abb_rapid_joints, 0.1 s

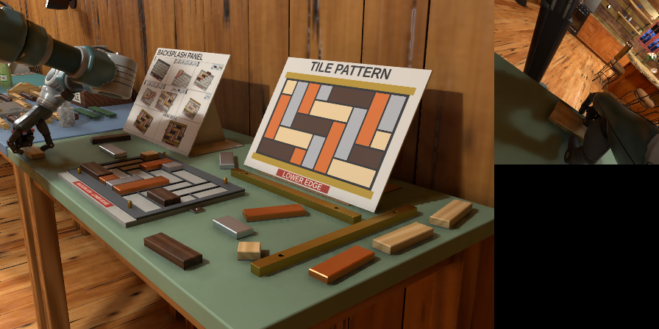R joints 67 14 -89 87 106 -80 -87, 373 100 853, -3 1 -100, -91 42 3, 28, tips 16 17 107, 16 77 108, 6 44 74, -10 40 66, -21 39 60. Torso joints 718. Base. Camera -559 -1092 1232, 84 46 -29, 47 -88 -2
MoveAbsJ [66.7,14.4,-89.0,86.6,106.3,-80.3,-87.4], vmax, fine, tool0;
g_MoveTo 28.0;
Set_thumb [16.2,17.3,106.6];
Set_index [16.4,76.9,107.7];
Set_middle [6.5,43.7,74.1];
Set_ring [-9.9,40.3,66.0];
Set_little [-21.5,39.4,59.5];
Set_torso [718.5];
Set_base [0.0,0.0,0.0];

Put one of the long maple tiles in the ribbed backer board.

MoveAbsJ [66.6,14.5,-89.0,86.8,106.3,-80.3,-87.4], vmax, fine, tool0;
g_MoveTo 27.5;
Set_thumb [16.2,18.8,106.6];
Set_index [16.4,75.3,107.7];
Set_middle [6.5,43.5,73.7];
Set_ring [-9.9,40.4,66.2];
Set_little [-21.3,39.4,59.6];
